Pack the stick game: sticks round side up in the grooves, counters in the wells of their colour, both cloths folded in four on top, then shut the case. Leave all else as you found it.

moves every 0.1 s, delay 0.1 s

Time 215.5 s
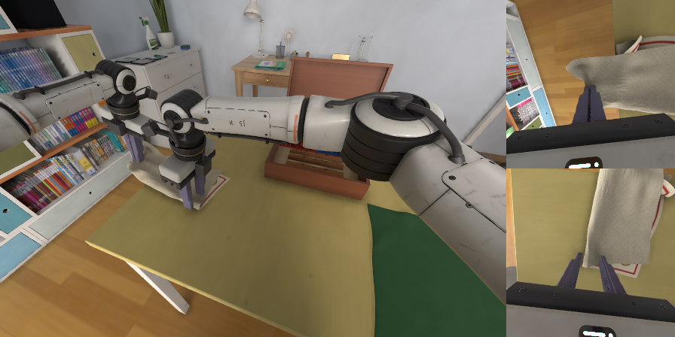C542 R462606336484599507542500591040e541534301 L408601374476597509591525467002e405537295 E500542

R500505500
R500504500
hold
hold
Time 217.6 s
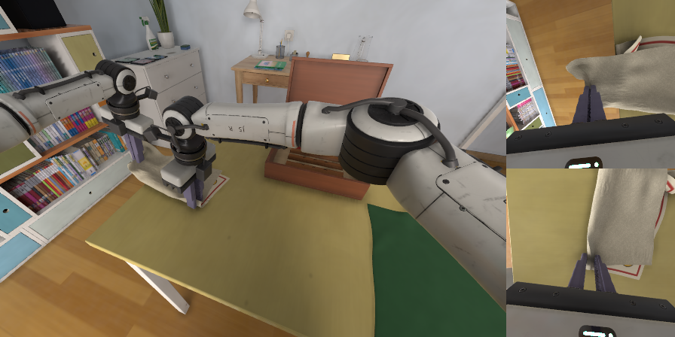C542 R462609336484599507543500590018e541535301 L408601374476597509591525467002e405537295 E500542

hold
hold
R500500500500500500494
R500500500500500500494
R500502500500500500500
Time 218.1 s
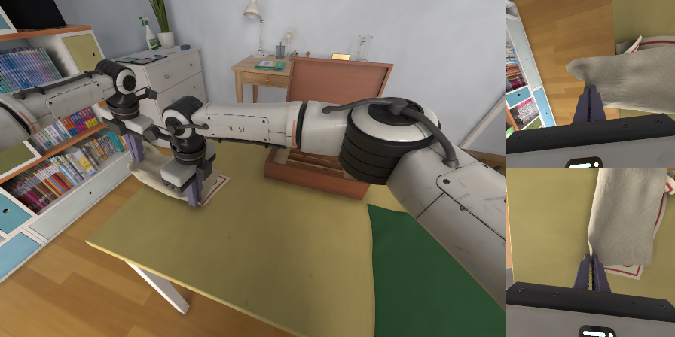C542 R461608336484598507543500590006e540534301 L408601374476597509591525467002e405537295 E500542

hold
hold
R501502499500500500490
hold
hold
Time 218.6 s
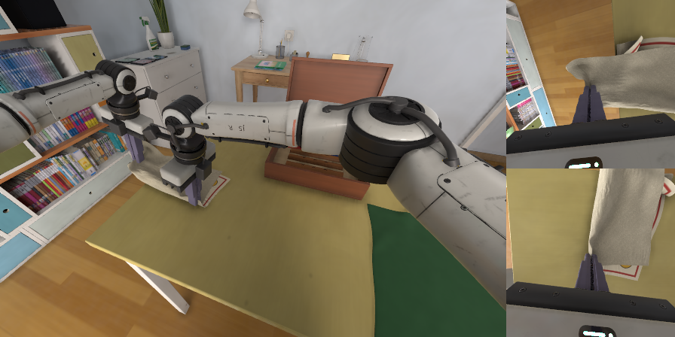C542 R461608336484598508543500590003e541534301 L408602374476597509591525467002e405537295 E500542

hold
hold
hold
R500501500 L500500500500500500538
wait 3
R500501500
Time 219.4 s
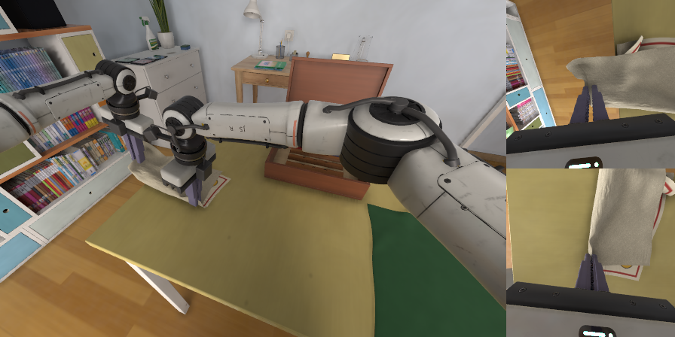C542 R461608336484598508543500590003e541534301 L408601374476597509591525467019e405537295 E500542

hold
hold
hold
hold
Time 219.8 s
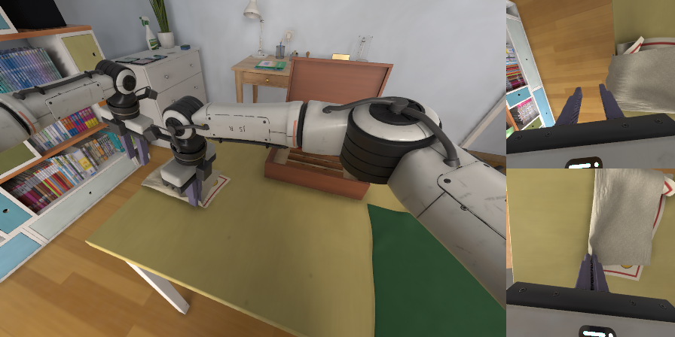C542 R461609336484598508543500590003e541534301 L408601374476597509591525467040e405537295 E500542

hold
hold
hold
hold
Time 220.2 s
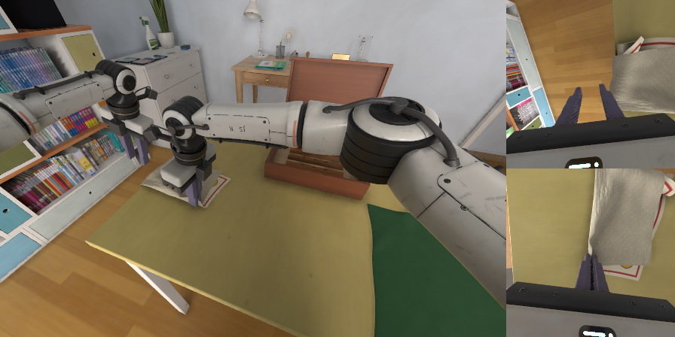C542 R461609336484598508543500590003e541534301 L408601374476597509591525467040e405537295 E500542

hold
hold
hold
L500498500
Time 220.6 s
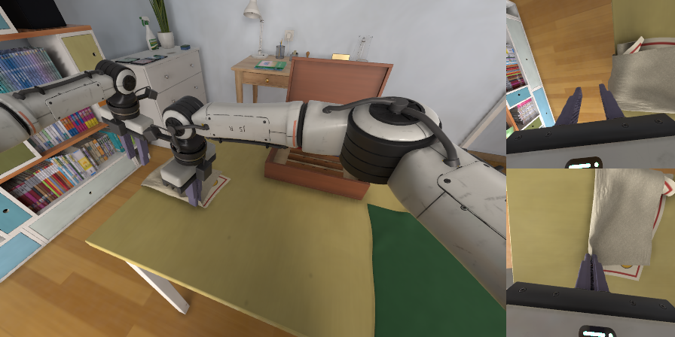C542 R461609336484598508543500590003e541534301 L408601374476597509591525467040e405537295 E500542

R502500499e502495500 L501496500
R503499497 L502493499
R504499496 L503489499
R506498495 L503485499
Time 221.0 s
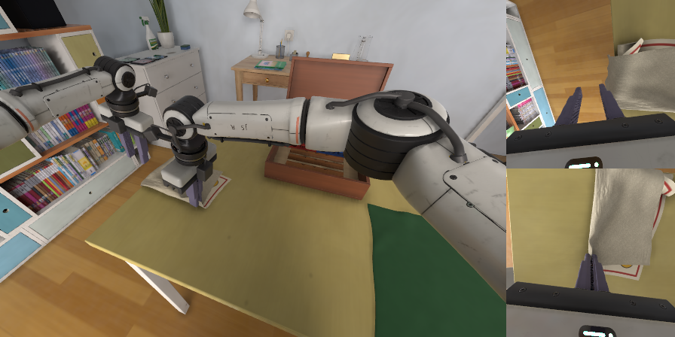C542 R462608335484598508543500590003e542533301 L409599374476597509591525467040e405536295 E500542

R507498494499499500500 L505484498
R508498493 L506482496499502500500
R508499493 L505482495499505499500
R508500493 L504487492498510498500
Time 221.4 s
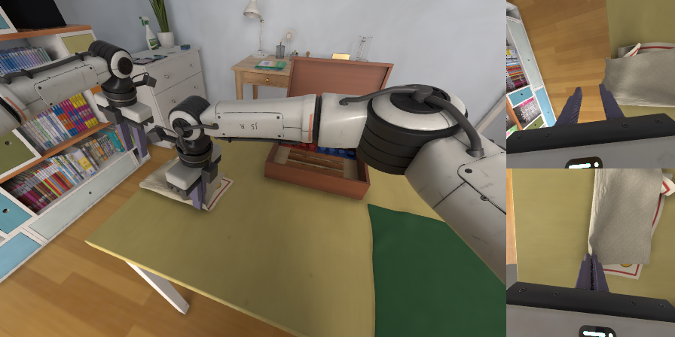C542 R465607332484598507542500591003e546531302 L411591372477597509590525465040e405533295 E500542

R509500493 L504494489497513497500
R509500492 L504498488496515496500
R509500492 L504499488496515496500
R508500493 L503499488496515496500
